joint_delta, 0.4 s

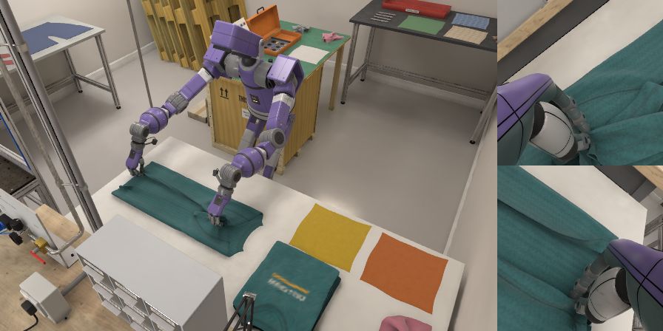R joints 82 21 -31 53 34 -73 10, 674 -248 829, -21 0 -98, 98 0 -21, 0, tips 11 46 122, 21 54 125, 3 57 126, -12 50 122. L joints 84 19 -30 47 31 -63 8, 714 243 836, -6 0 -100, -100 1 6, 0, tips 16 -42 122, 22 -56 125, 4 -54 124, -13 -52 121. Torso joints 412. Base. Camera 1493 944 2067, -62 -42 -67, -55 83 -2

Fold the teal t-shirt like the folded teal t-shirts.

R513491499470499511490515t505486503i500506501m501502499r500510500 L514490499466501515488516t498511502i499495500m500494501r500491500
